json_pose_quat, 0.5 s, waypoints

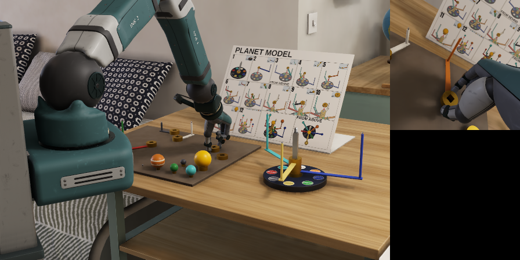R 548 409 844, -8 21 -98, 93 36 0, 17, tips 15 24 124, 15 68 125, 6 44 73. Base. Camera -169 -1032 1372, 40 87 -29, 91 -42 -3
{"arm": {"position": [0.548, 0.409, 0.844], "rotation": [0.092, -0.561, -0.820, -0.063], "gripper": 0.017, "thumb": [0.015, 0.024, 0.124], "index": [0.015, 0.068, 0.125], "middle": [0.006, 0.044, 0.073]}, "base": [0.000, 0.000, 0.000]}

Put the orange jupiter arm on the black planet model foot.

{"arm": {"position": [0.547, 0.406, 0.844], "rotation": [0.182, -0.660, -0.709, -0.166], "gripper": 0.001, "thumb": [0.015, 0.029, 0.123], "index": [0.015, 0.065, 0.124], "middle": [0.006, 0.044, 0.069]}}
